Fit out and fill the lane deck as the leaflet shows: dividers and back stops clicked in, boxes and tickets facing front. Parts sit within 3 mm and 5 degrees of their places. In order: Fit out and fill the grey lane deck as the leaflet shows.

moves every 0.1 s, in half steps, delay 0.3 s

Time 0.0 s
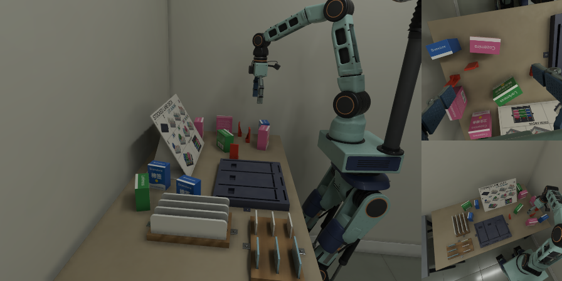C521 R559586616501600500501500400138e621485562

hold
B500502499
B500507497
B499513494
B498519491
B498525488
B498529486
B498533485
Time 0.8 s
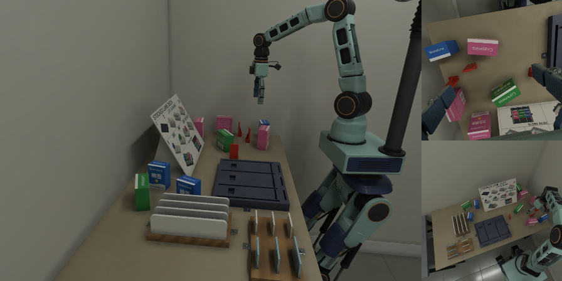C521 R560586613501600500499500400138e621485558

B498534484
B498534484
B498533485
B498531486
B498528487
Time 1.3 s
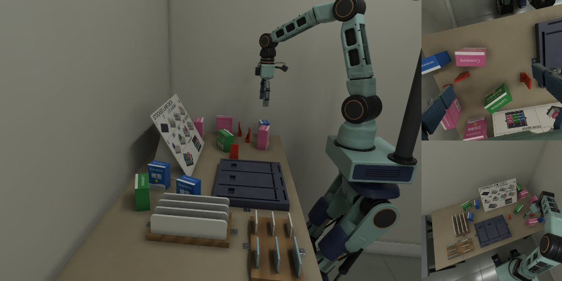C521 R566586600501600500494500400138e623485542

B498524489
B499519491
B499512494
hold
hold
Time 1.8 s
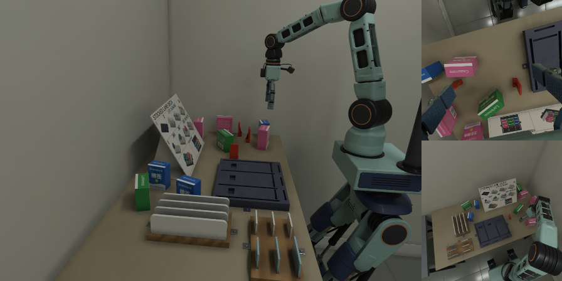C521 R569586589501600500489500401138e624485528

hold
hold
hold
hold
R492504487
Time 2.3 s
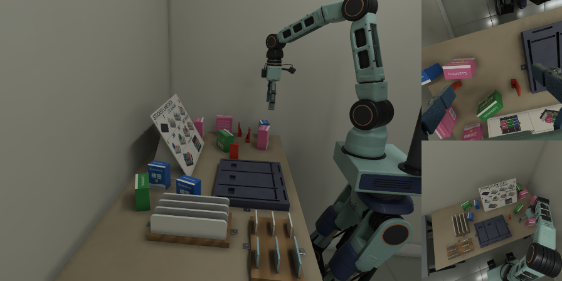C521 R570586588501600500489500401138e624485528

R482508468500500500486
R467512441
R454518419500500500468
R445522404
R442524398500500500469
R442524398
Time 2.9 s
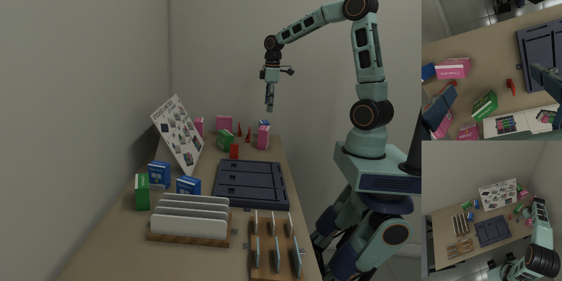C521 R565589579501600500488500401123e624484524

R442524396498500500467
R440524396
R442524398498500500473
R442524398
R442524396498500502467
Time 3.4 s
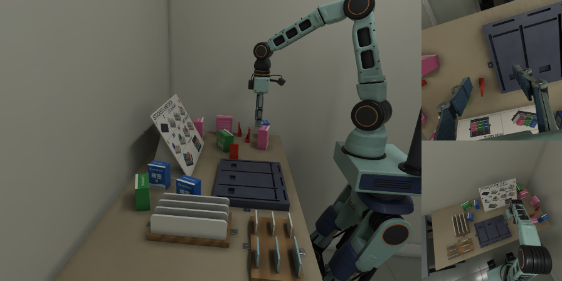C521 R549595552501600501488501401068e618485520

R442524396
R442524396498500502481
R440524396
R440524398
R442524396e438530487
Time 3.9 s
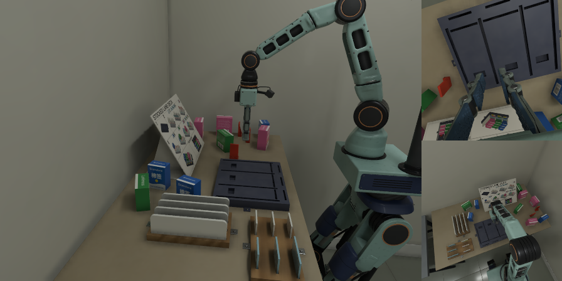C521 R533602524501600501488501401026e606488517

R442524398
R442524398
R442524396
R442524398
R442522400
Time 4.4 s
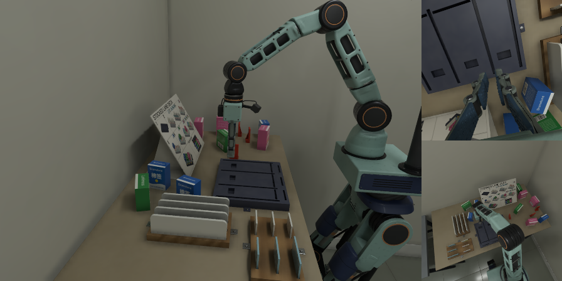C521 R516608496501600501488501401017e589497512

R445522404
R449522409
R457518428
R470512449
R483506472
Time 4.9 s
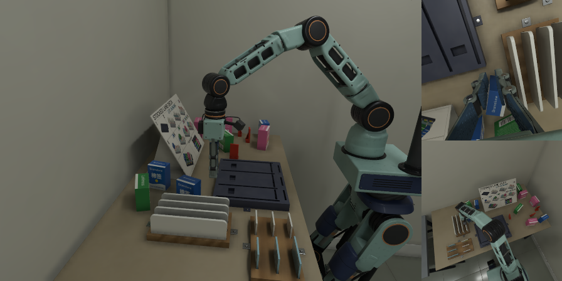C521 R501615468500600501488501401017e573511498

R493502489
R498500498
hold
hold
R498514502
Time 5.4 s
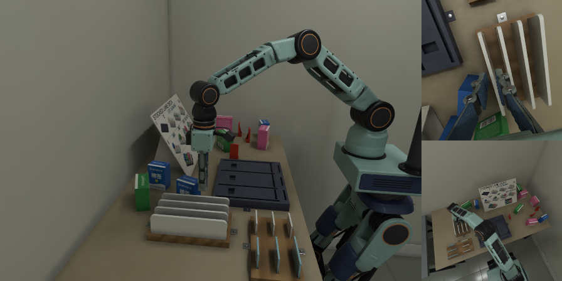C521 R495617458500600501488501401017e569517494

R495528505
R495544505
R496552502
R498552500
R500542500
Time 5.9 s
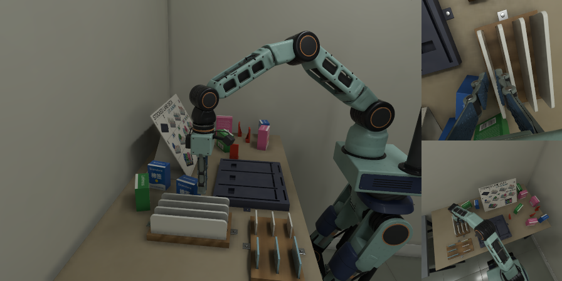C521 R494623459500600500488500401017e568519494

R500526500
R500510500
R500502500
R500500500500500500484
R500500500
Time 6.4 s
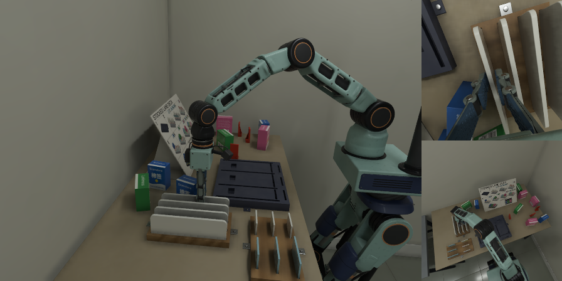C521 R494632459500600500488500401017e565523493

hold
hold
hold
hold
hold
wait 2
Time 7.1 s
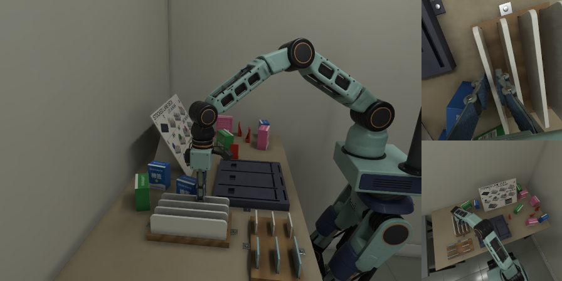C521 R494632459500600500488500401008e565523493

hold
R500486500
R500468500
R500452500
R500444500
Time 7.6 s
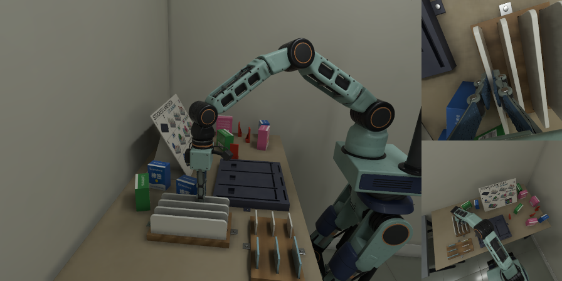C521 R494632459500600500488500401007e565522493

R500440500
R500440500e511484509
R500440500
R500438504
R508436513
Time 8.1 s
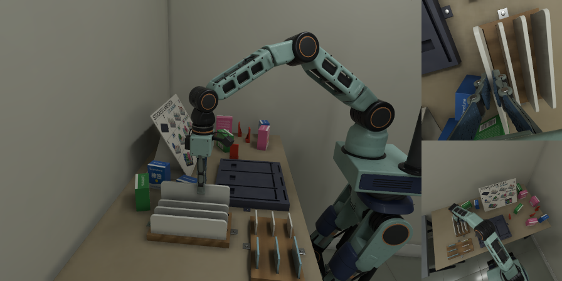C521 R494618459499600500488500401007e569517494

R518442530
R533466557
R545492579
R555508596
R558510604
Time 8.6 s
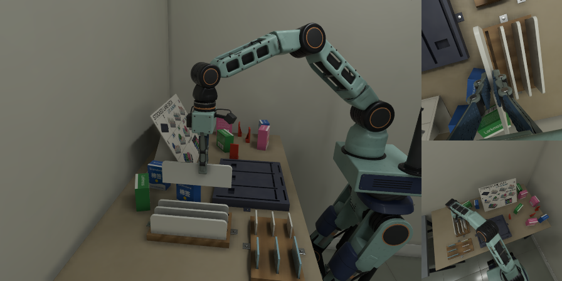C521 R497602464499600500488500401007e576508499

R561510606
R561510606
R560512604
R558512604
R558510604
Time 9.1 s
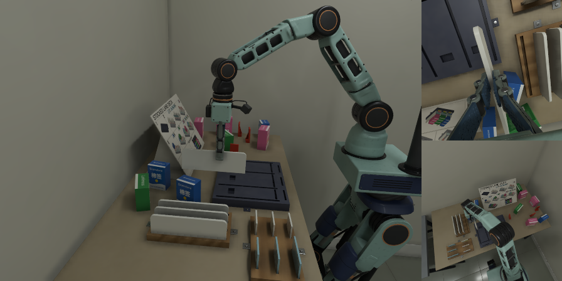C521 R512604491499600500488500401007e591496511

R561510606
R561510606
R561512606
R559512606502500500500
R558510604e533492528
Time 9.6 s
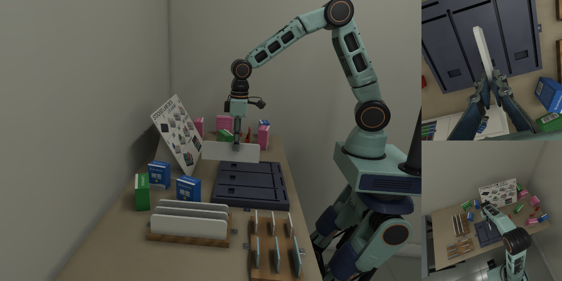C521 R529607519499600500488500401007e604490519

R558510598
R553514591
R536530564
R521546538
R508552515
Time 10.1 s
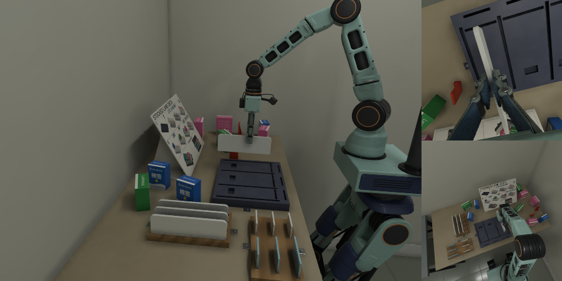C521 R545611547499600500488500401007e612488526

R502546504
R502530500
R500514500
hold
hold
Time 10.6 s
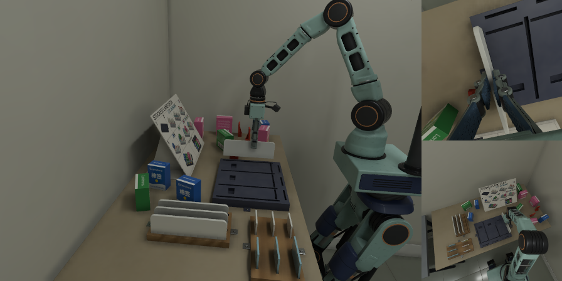C521 R549622554500600500488500401007e608491531

hold
R500502500
R498506500
R498510500
R500510500
R502510500
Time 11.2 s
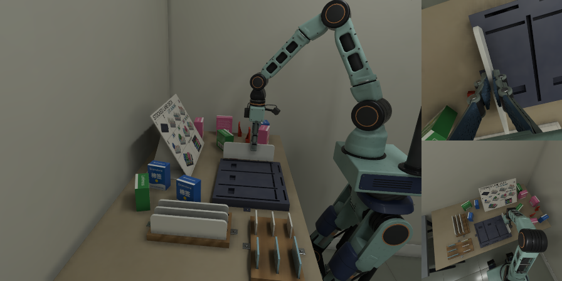C521 R549624554500600500488500401007e607492532

R500512500
R500512500
R500510500
R500510500
R500512500
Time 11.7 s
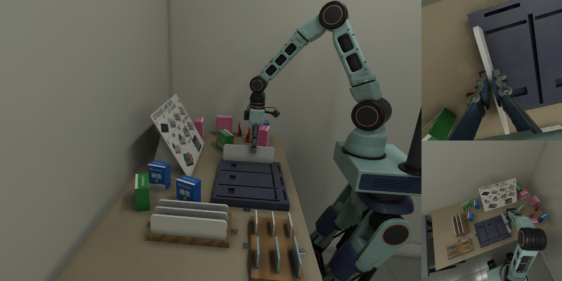C521 R549627555500600500489500401007e605493533

R500512500
R500512500
R500516500
R500518500
hold
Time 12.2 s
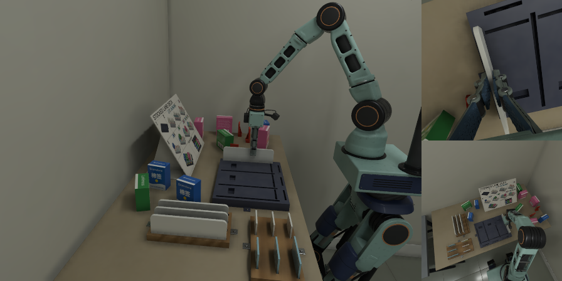C521 R549629555499600500489500401007e604494534

R498500500
hold
hold
hold
hold
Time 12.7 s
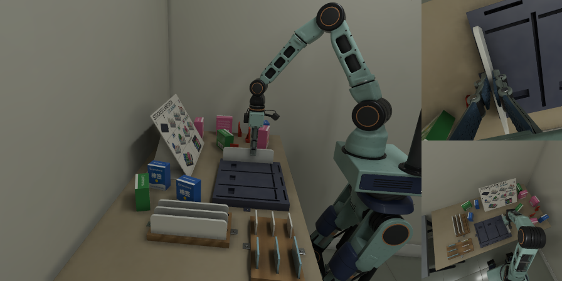C521 R549629555500600500489500401007e604494534

hold
R500502500500500500513
hold
hold
hold
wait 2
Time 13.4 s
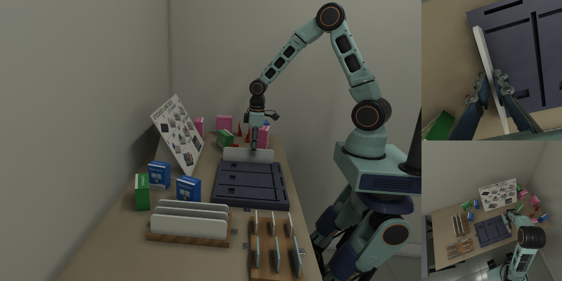C521 R548629555500600500489500401020e604494534

R500484500
R500466498
R498448496
R495440489
R479444460
R463456426
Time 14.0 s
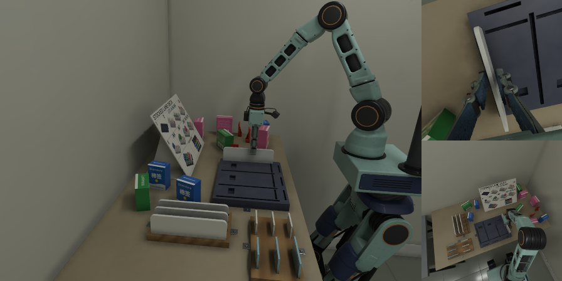C521 R549624554500600500489500401020e607491531

R453474405
R448488399
R446500396
R445504394
R447506393498500500500
